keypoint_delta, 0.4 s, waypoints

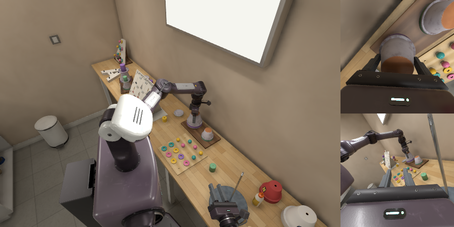R 166 760 345, -16 3 99, 90 42 13, 33. L 151 933 962, -2 100 -1, -23 -1 -97, 92. Base. Camera 1034, -3 68 73, 100 4 0

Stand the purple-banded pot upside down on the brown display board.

R500499500501501500501500500 L500520501504500510499499490 B500500500
